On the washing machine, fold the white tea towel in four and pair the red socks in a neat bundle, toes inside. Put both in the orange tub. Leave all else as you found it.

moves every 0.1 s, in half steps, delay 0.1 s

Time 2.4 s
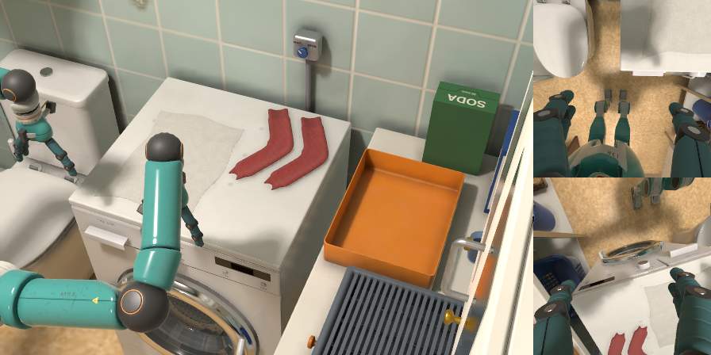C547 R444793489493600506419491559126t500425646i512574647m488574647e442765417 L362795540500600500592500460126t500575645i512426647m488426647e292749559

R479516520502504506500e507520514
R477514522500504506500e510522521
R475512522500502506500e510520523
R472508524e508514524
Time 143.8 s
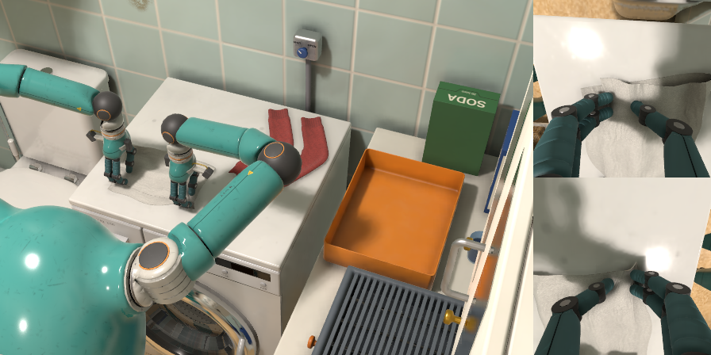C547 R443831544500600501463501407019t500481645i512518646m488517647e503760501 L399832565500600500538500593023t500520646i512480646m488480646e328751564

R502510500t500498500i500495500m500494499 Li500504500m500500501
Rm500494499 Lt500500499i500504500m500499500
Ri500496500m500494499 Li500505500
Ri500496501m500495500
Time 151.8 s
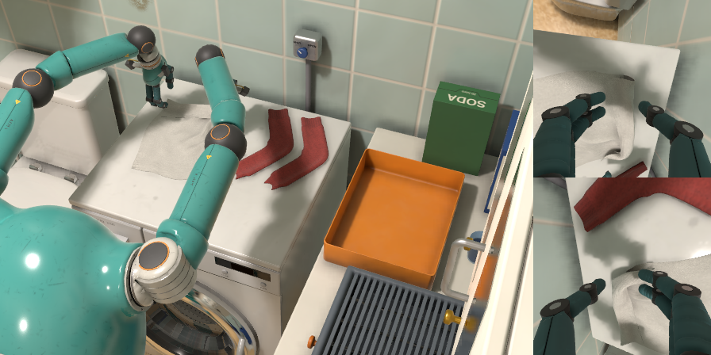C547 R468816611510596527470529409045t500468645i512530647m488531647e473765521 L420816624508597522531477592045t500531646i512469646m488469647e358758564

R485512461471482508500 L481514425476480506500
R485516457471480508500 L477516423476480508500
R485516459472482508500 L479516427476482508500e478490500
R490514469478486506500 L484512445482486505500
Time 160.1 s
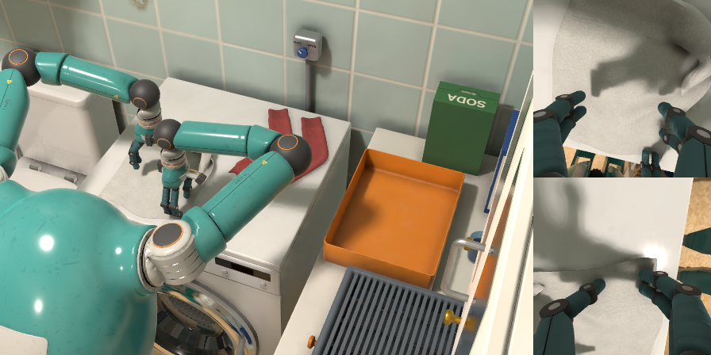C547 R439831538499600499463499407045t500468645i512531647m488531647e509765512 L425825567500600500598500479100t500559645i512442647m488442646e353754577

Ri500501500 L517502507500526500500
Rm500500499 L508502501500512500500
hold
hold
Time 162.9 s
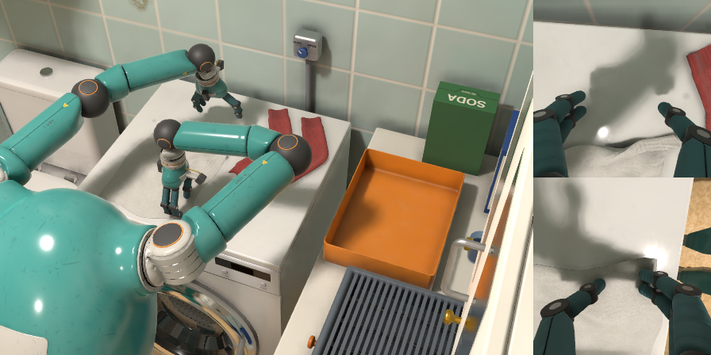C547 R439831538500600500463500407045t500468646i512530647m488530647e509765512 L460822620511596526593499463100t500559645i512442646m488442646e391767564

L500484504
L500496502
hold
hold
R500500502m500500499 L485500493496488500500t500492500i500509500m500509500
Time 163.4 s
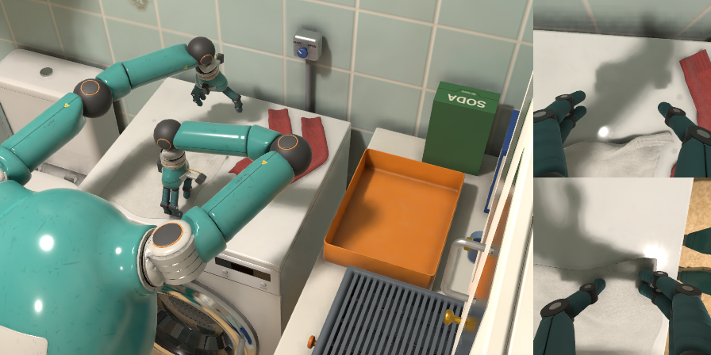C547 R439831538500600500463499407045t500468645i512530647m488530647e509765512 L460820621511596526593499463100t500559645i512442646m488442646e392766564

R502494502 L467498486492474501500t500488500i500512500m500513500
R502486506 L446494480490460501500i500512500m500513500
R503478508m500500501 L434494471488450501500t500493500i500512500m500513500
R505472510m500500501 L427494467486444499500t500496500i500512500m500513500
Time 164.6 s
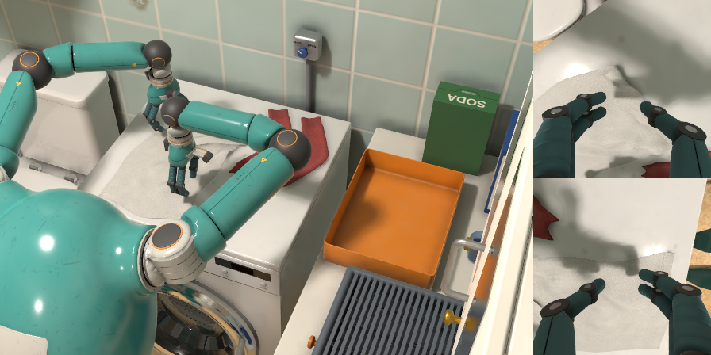C547 R444822550500600500463499407045t500468646i512531647m488530647e509761512 L425819601498600506580498559046t500533645i512470646m488471646e354754577

R524500560 L453510457496452496500t500498500i500501500m500501500
R524498560 L455508457496454496500t500504501i500496501m500496501e448488498
R522498559 L457508457496456496500e454486495
R520498549 L465506464496464498500t500503501e462488495
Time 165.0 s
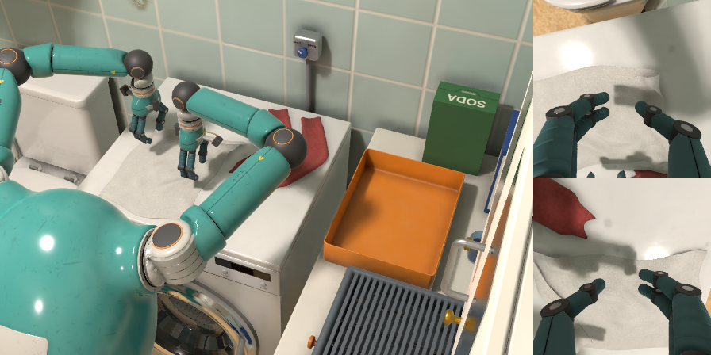C547 R449822563499600499463499407045t500468646i512531647m488530647e506763515 L415821591500600503555498583038t500528645i512473646m488473646e342752577

R515500535 L474504476496474498500
R507500518 L487502489496486500500
L496502496498494500500
hold
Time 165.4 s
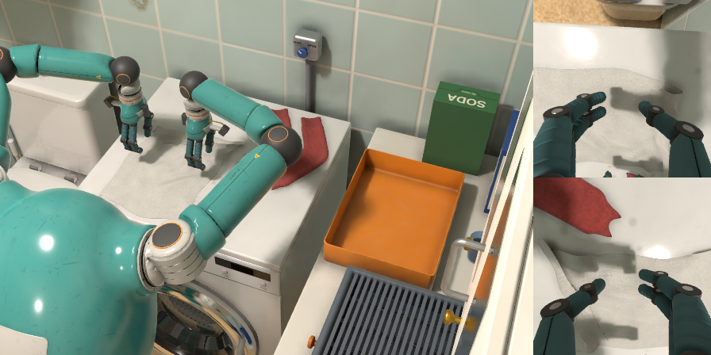C547 R452822571499600499463499407045t500468646i512531647m488530647e504763517 L409822585500600500537500593044t500532646i512470647m488470647e336750576

L500500500
R498502498 L500504500500502500500
R491516491502504500500 L498520500500504500500
R487530481502506498500 L494536500500508500500
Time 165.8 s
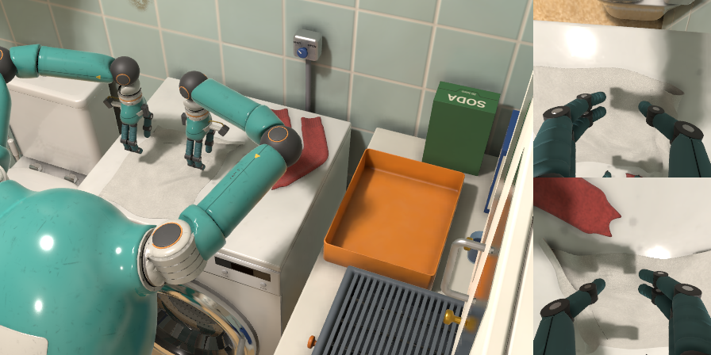C547 R452822570500600500463500407045t500468646i512531647m488530647e504763517 L409822585501600500537500593044t500532646i512470647m488470647e336750576

R487536481500506498500 L494540498500508502500
R489532487500504500500 L494536500
R493530492 L498532500500502500500
R498526496 L500528500
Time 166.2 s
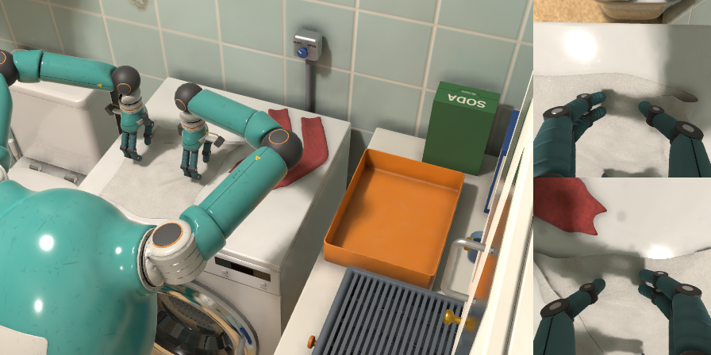C547 R450828567501600500459501409045t500468646i512531647m488530647e504766517 L408829585500600500541500591044t500532646i512470647m488470647e336754577

R500516498
L500506500
Rm500501500 L500506500m500499500
hold
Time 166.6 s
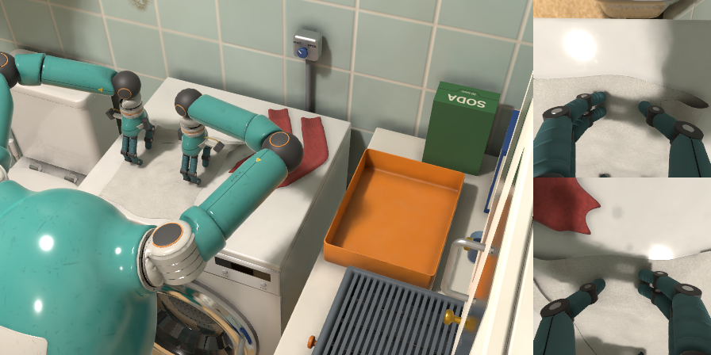C547 R449831567500600500459500409045t500468646i512530646m488529647e505768517 L408832585500600500541500591044t500532646i512470646m488470647e336756578

Rt500504500i500496500m500496500 Lt500495500i500504500m500504500
R500508500t500505500i500495500 L500508500i500505500m500505500
Rt500505500m500495500 Lt500495500
R502508502t500505500i500496500m500495500 Lt500495500i500504500m500505500
Rt500505500i500496500 Lt500495500i500504500m500505500
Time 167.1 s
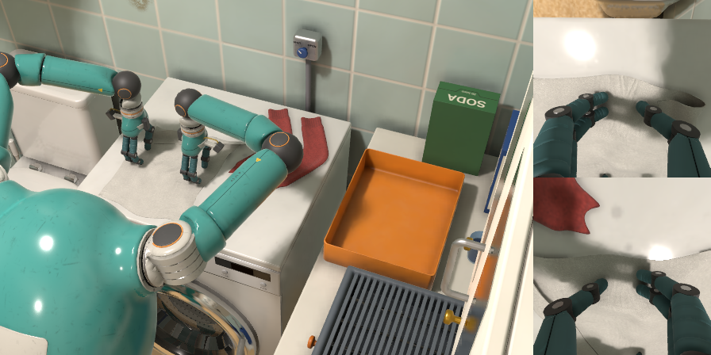C547 R449831566500600500459500409038t500472646i512527646m488526646e505768517 L408832585500600500541500591037t500528646i512473646m488474646e336756578

Rt500505500i500496501m500496501 Lt500495500i500504500
Rt500505500i500496501m500496501 Lt500495500i500504500m500505500
Rt500505500i500496500m500496500 Lt500495500i500504500
Rt500505500i500495500m500495500 Lt500495500i500504501m500504500
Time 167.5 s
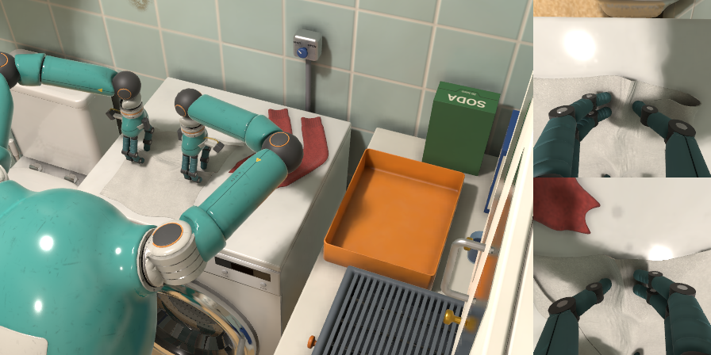C547 R449831566500600500459500409026t500478646i512523646m488521647e505768517 L408832585500600500541499591026t500521645i512478646m488479646e336756578

Rt500505500i500495500m500495500 Lt500495500m500504500
Rt500505500m500495500 Lt500495500i500504500m500504500
Rt500505500i500496500m500495500 Lt500495500i500504500m500504500
Rt500505500i500496500m500496500 Lt500495500i500504500m500504500
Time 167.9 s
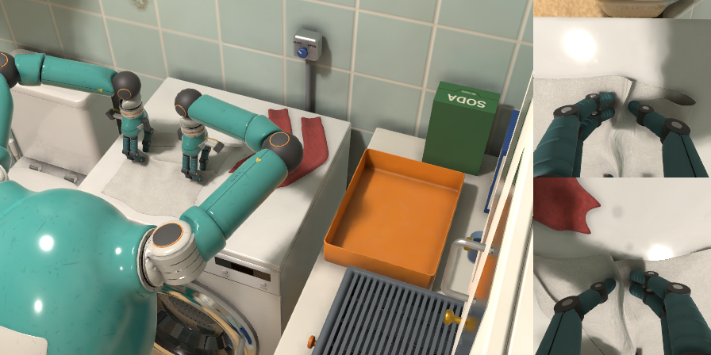C547 R449831567500600501459501409016t500483645i512518646m488517646e505768517 L408832585500600500541500591017t500516645i512482646m488483646e336756578

Rt500505500m500496500 L498510500t500496500i500504500m500504500
Rt500504500i500497500m500496500 Lt500496500m500504500
Rt500504500i500497500m500496500 Lt500496501i500503501m500504501
Rt500504501i500497501m500496501 Li500503501m500504501
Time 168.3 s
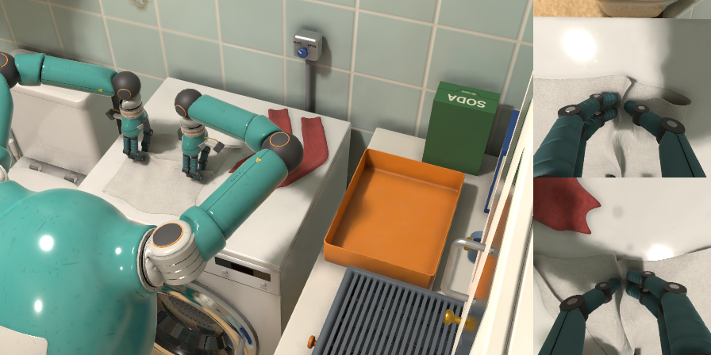C547 R449831567500600501459501409005t500490645i512513646m488511646e505768517 L408833585500600501541499591005t500510645i512487646m488488646e336756578

Rt500504501i500497501m500496501 Lt500496500i500504500m500504500
R502510500t500501500i500496501m500495500 Lt500495500i500504500m500505500
Rt500500499i500495500m500493499 Lt500499500i500505500m500506500
Ri500494499m500498499 Lm500503500
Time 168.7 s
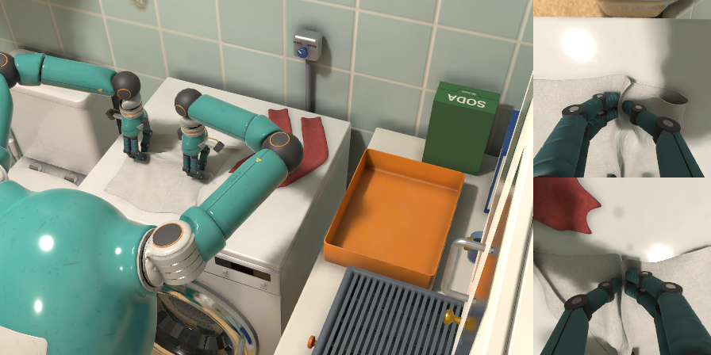C547 R449831567500600501459501409002t500491646i512511647m488509647e505768517 L408832585501600501541499591001t500508646i512489647m488490647e336756578

Ri500494499 Li500506499m500501499
Ri500494499 Lt500499499i500507499
Rt500508497i500495498m500493498 Lt500492496i500506497m500507497
Rt500519490i500487493m500484493 Lt500480490i500514493m500517493
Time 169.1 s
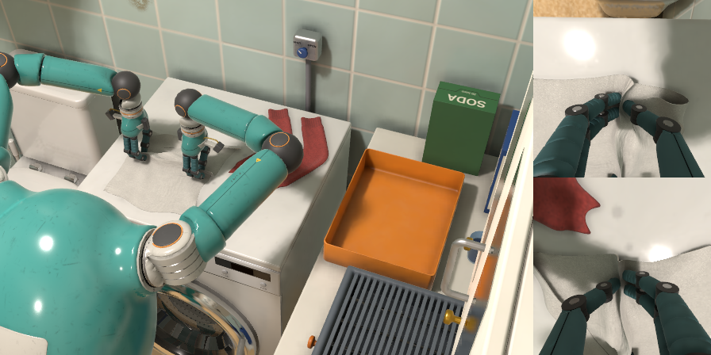C547 R449831567500600501459501409001t500489646i512507647m488509647e505768517 L408832585500600501541499591001t500510646i512492647m488491647e336756578

Rt500529482i500479488m500476487 Lt500470482i500522488m500525488
R502510500t500530481i500477488m500475487 Lt500469480i500524487m500526486
R502508500i500478488 L498510502
R502496500 L498496502
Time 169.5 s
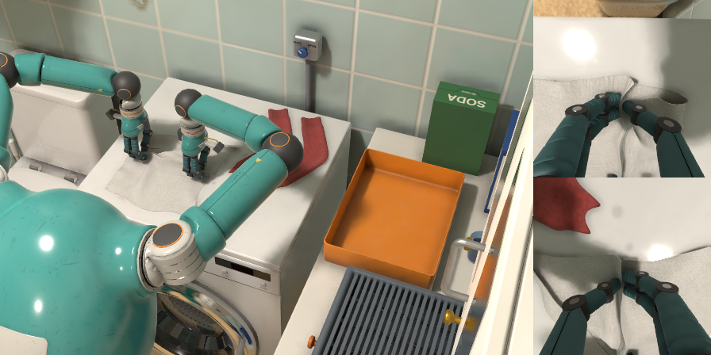C547 R449831567500600501459501409000t500491645i512507646m488507646e505768517 L408832585500600501541499591000t500509645i512492646m488493647e336756578

R504482500e502482496 L496480502
R504464500 L496460500
R502454496 L496450496
R499448492 L496444494e495470490
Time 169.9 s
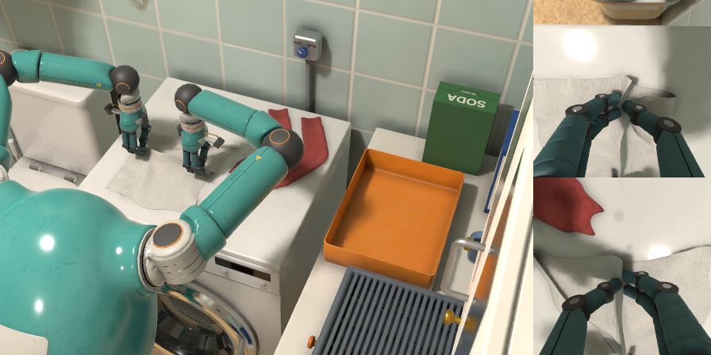C547 R450826566500600501459501409000t500491645i512506646m488508647e505765516 L407827585500600500541500591000t500509645i512492646m488493647e335754577

R497448492 L495444492e493468488
R497452490 L495452492
R497466490 L493466492
R500480494 L498478494
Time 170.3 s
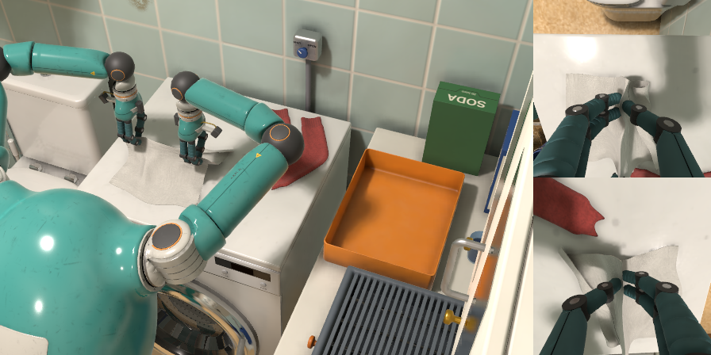C547 R449815564500600501459501409000t500491645i512506646m488508647e505759515 L406815583500600500541500591000t500509645i512492646m488493647e333747575

R500494498 L498492498
hold
hold
hold
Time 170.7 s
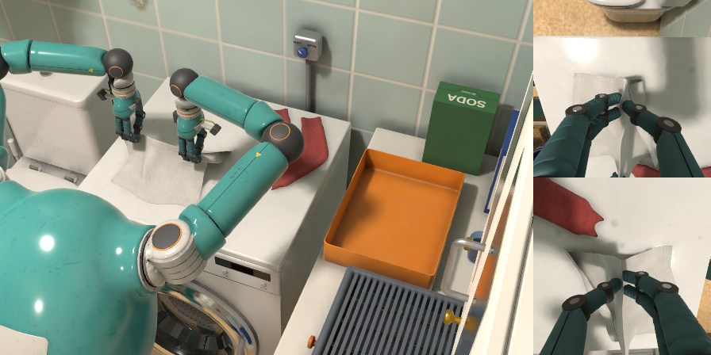C547 R449814564500600501459501409000t500491645i512506646m488508647e505759515 L406814583500600500541500591000t500509645i512492646m488493647e332747575

hold
R500482498 L498484496500498500500
R500462494500498500500 L495466488
R497440486500496500500 L490444479500496500500
R493426480498494500500e495458488 L488430473500494500500
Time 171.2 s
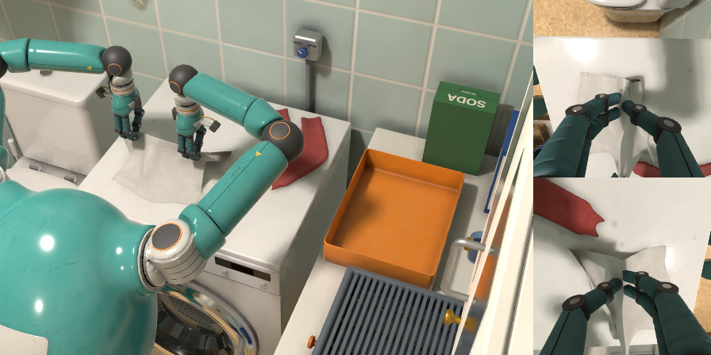C547 R448808563500600501460501408000t500491645i512506646m488508647e505755514 L406809581500600500540500591000t500509645i512492646m488493647e331744573

R490418473 L486422467500494500500
R488420467 L483424463
R485424463 L485426463
R485434465 L485434465e488466479
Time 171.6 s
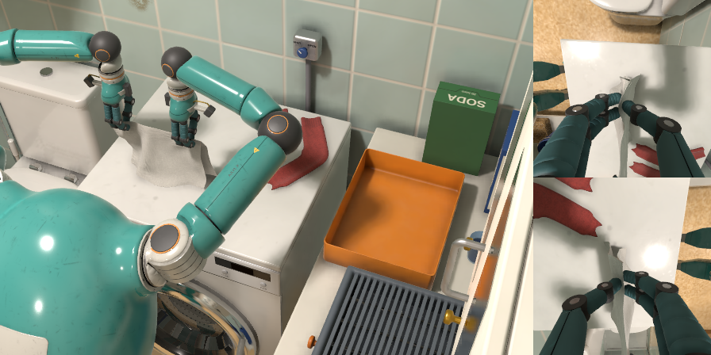C547 R446793558500600500462500407000t500491645i512506646m488508647e504748512 L403794575500600500538500593000t500509645i512492646m488493647e328738570

R488448473 L488450471
R493466480 L491468481
R497484490 L495484492
hold
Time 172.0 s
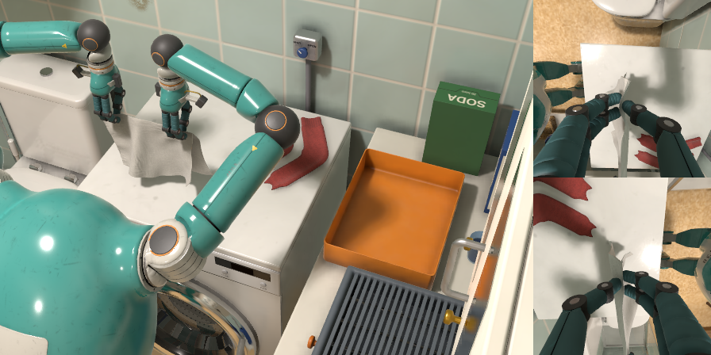C547 R444781551500600500462500407000t500491645i512506646m488508647e502742509 L401783568500600500538500593000t500509645i512492646m488493647e326733567

hold
hold
hold
hold
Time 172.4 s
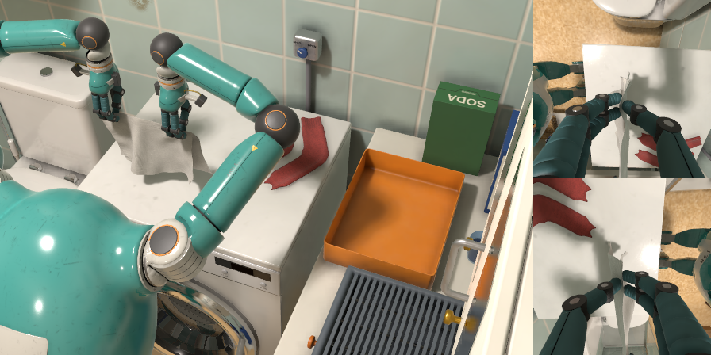C547 R444781551500600500462500407000t500491645i512506646m488508647e502742509 L401782568500600500537500593000t500509645i512492646m488493647e326733567

hold
hold
hold
hold
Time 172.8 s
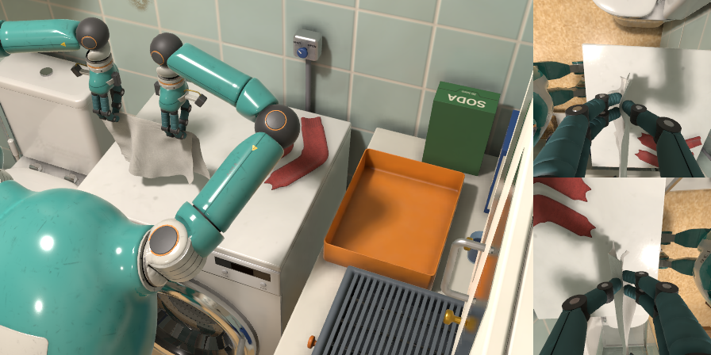C547 R444781551500600500462500407000t500491645i512506646m488508647e502742509 L401782568500600500537500593000t500509645i512492646m488493647e326733567

hold
hold
hold
hold
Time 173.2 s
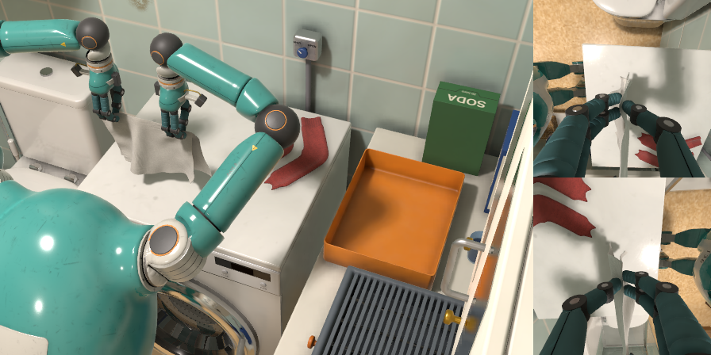C547 R444781551500600500462500407000t500491645i512506646m488508647e502742510 L401782568500600500537500593000t500509645i512492646m488493647e326733567

hold
hold
hold
hold
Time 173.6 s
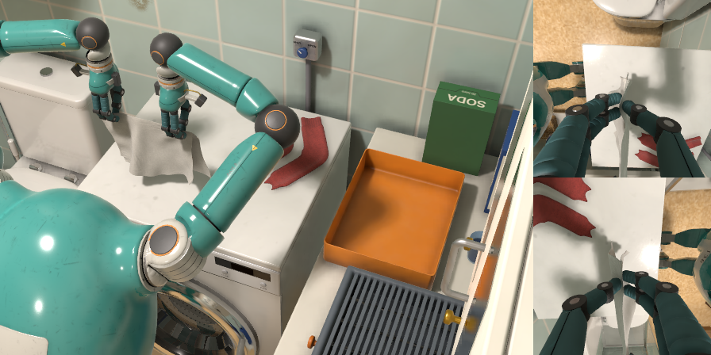C547 R444781551500600500462500407000t500491645i512506646m488508647e502742510 L401782568500600500537500593000t500509645i512492646m488493647e326733567

hold
hold
hold
hold
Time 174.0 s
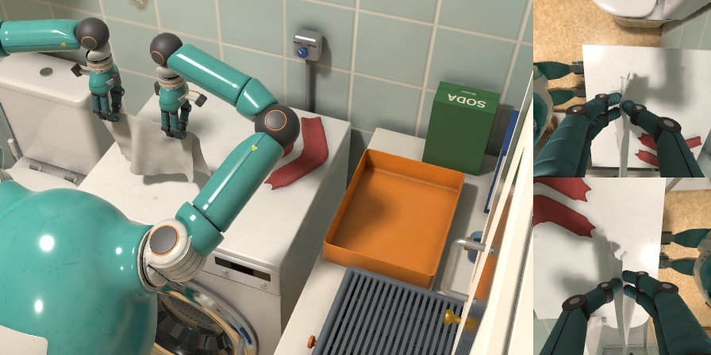C547 R444781551500600500462500407000t500491645i512506646m488508647e502742510 L401782568500600500537500593000t500509645i512492646m488493647e326733567

hold
hold
hold
hold
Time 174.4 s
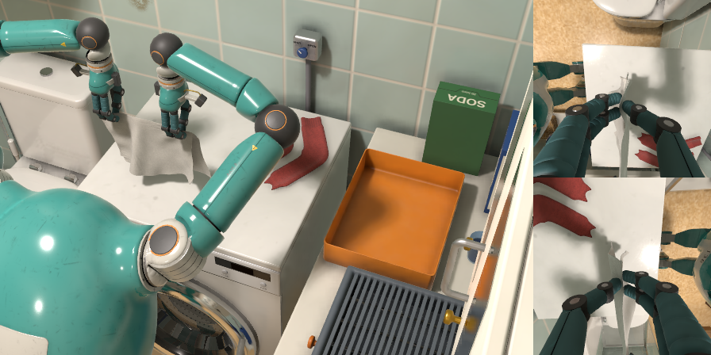C547 R444781551500600500462500407000t500491645i512506646m488508647e502742510 L401782568500600500537500593000t500509645i512492646m488493647e326733567

hold
hold
R491502481498500500500 L489502481498500502500
R479506457496500500500e503488490 L477506458496500502500
R467508430496500502500 L465508430494500502500
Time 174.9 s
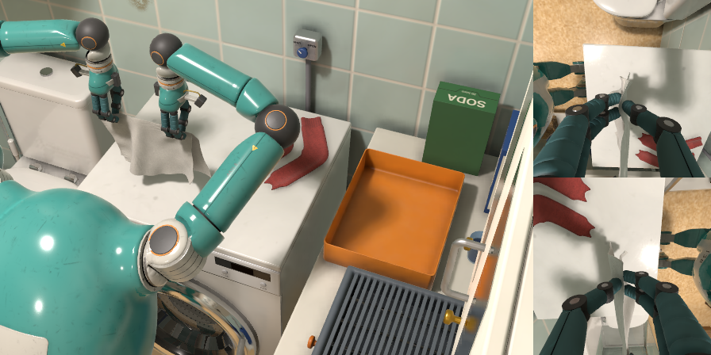C547 R443781550500600499462499407000t500491645i512506646m488508647e502742509 L400783567500600499538501593000t500509645i512492646m488493647e326733566

R458510411494500502500m500475486 L456510411492498503500
R455512403490498503500 L453510405492498505500
R457510405490498505500e497486492 L455510407492500505500e471490482
R462510411488500505500e497484492 L460512413490500505500e477490484
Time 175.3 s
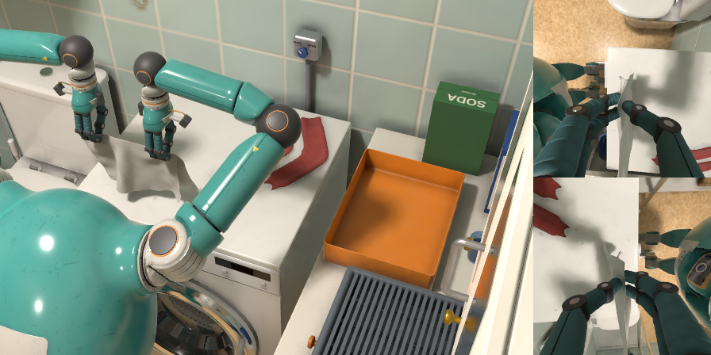C547 R433783530498600494463494407000t500491645i512506646m488508647e503739507 L390784547497600494537506593000t500508645i512492646m488493647e318731563

R466510416488500505500e496490496 L464512416486500505500e483492487
R468516422486500505500e496496502 L466516422486500505500
R473524428486500505500e496500504 L469522430488500505500
R480540447e499508508 L478540449492500503500
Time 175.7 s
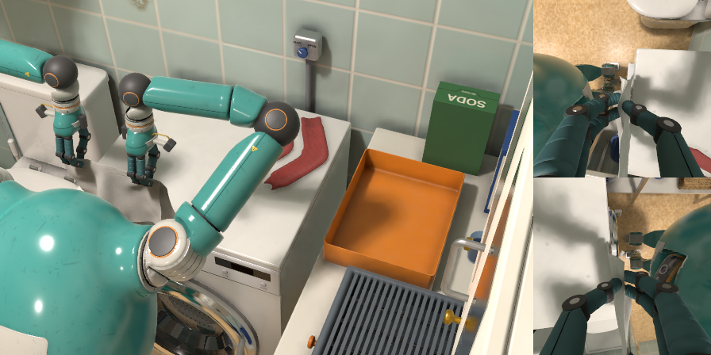C547 R427786514495599488463487408000t500491645i512507646m488508647e502737506 L384787531495599488537514592000t500508645i512492646m488492647e315730561

R490558473e501520514 L488558473m500525486
R500568494e503528516 L498568496
R507566512 L505566516498500500500
R517552539496500502500 L515552541494500502500
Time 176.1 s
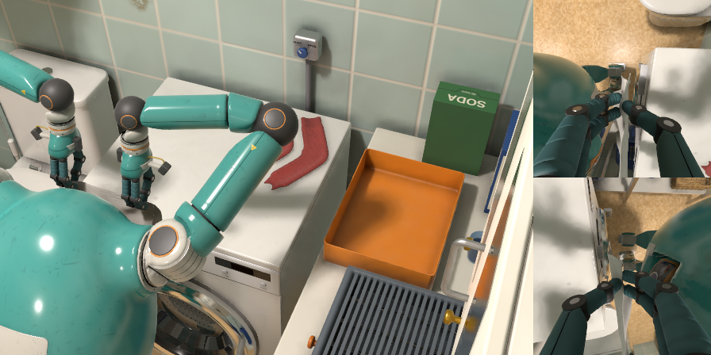C547 R424798508494599484464483408000t500491645i512507646m488508647e502742510 L381799525494599484536517592000t500508645i512492646m488492647e317733564

R527538566492500503500 L525538564492500503500
R536530582492500503500 L532528582492500503500
R536528588494500502500e514534503 L534526588494500502500
R538530589492500503500 L536528590492500503500
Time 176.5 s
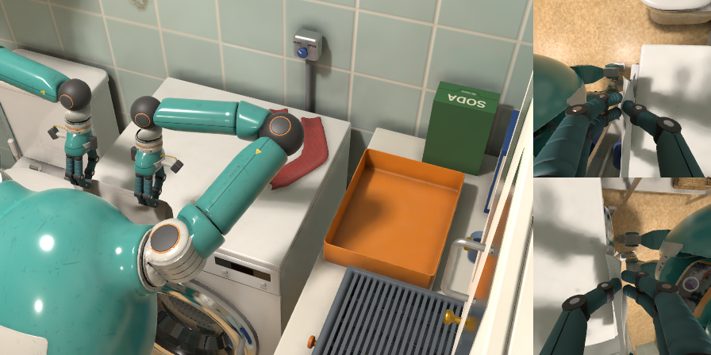C547 R429805519493598480464479409000t500491645i512507646m488508647e505750511 L386806536492598480536522591000t500508645i512492646m488492647e319739568

R539532591490500503500 L537532592492500505500
R539538591490500505500 L537538594490500505500
R539542591490500505500e488536523 L537540594490500505500e546532523
R539544591490500503500e480534527 L537542594490500505500e552530520
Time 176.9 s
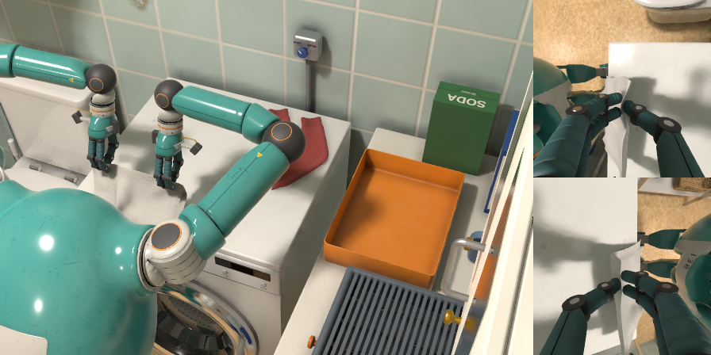C547 R438812541489595472465470411000t500491645i512507646m488508647e505760515 L394814558489595472535531589000t500508645i512492646m488492647e328748574

R536540588490500503500e474534530 L534540590490500503500
R531534574490500503500e472528528 L529536576490500503500
R526528562492500503500 L524528562492500503500
R522526553494500502500 L520524553494500502500
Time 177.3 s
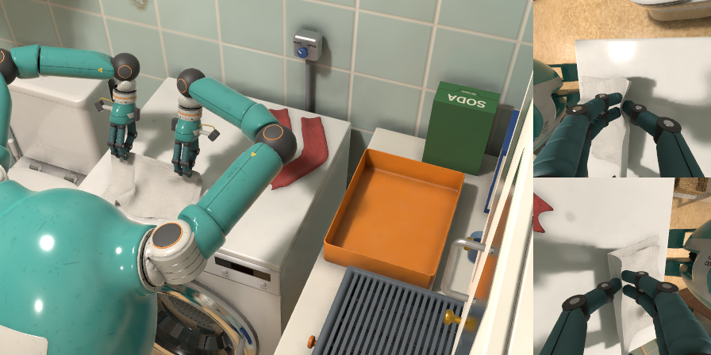C547 R444819556487593465465463414000t500491645i512507646m488508647e500765520 L400820573486593465534538586000t500508645i512492646m488492647e337753577

R519524547494500502500 L518522549494500502500
R520522549494500502500 L520522549494500504500
R522520549492500503500 L519520547494500504500
R519518543492500503500 L517518541494500502500
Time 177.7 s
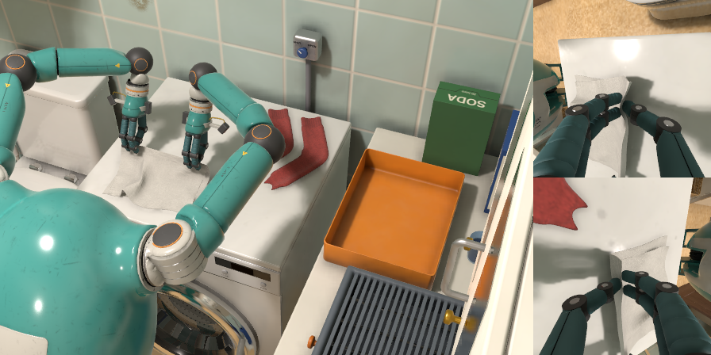C547 R448824567484590460466457416000t500491645i512507646m488508647e494770525 L405825584484590460533543584000t500508645i512493646m488492647e346759579

R515516535494500502500 L513516535494500502500
R509510519 L507508520
L502502506
L500500500500500500500
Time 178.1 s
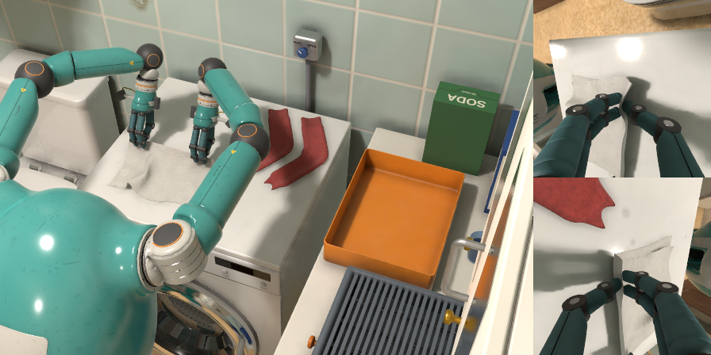C547 R451827574482588456467453418000t500491645i512507646m488508647e486773529 L407828591482588456532547582000t500508645i512493646m488492647e354764579

hold
hold
hold
Rt500528482m500476487 Lt500470481i500523488m500525487
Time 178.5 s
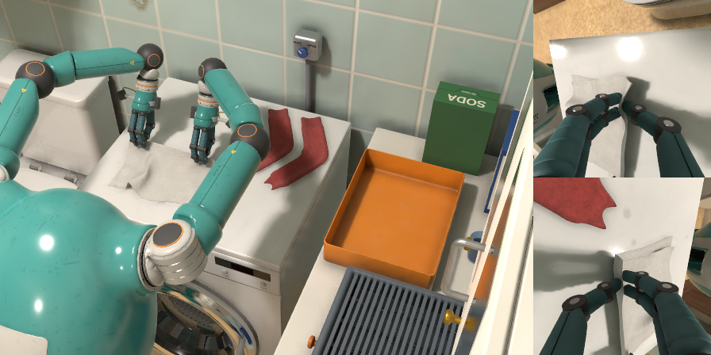C547 R451827574483588457467453418000t500491645i512507646m488508647e486773529 L408828591482588456532547582000t500508645i512493646m488492647e355764579

R500500500t500516490i500490494m500487493 Lt500483489i500511493m500513492
Rt500492499i500512500m500511499 Lt500508499i500489500m500490499
Rt500474501i500525501m500527500 Lt500527501i500475501m500473500
Rt500470502i500530502m500528501 Lt500531501i500471501m500471501
Rt500478501i500521501m500521501 L500500500t500522500
Rt500491500m500509500 Lt500509500i500490500m500491500
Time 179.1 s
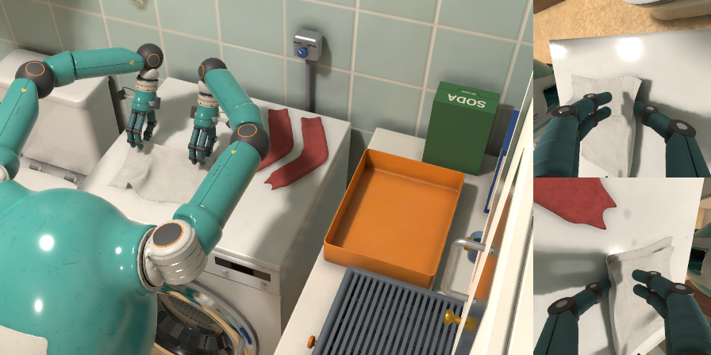C547 R451827574483588457467453418039t500471646i512527647m488528647e486773529 L407828591482588456532547582039t500529646i512473647m488472647e354764579

Ri500503500 Lt500502500i500497500
R500498502 L500496500
R503482508506500498500 L502480506506500498500
R503464512512500495500 L507462512512502495500
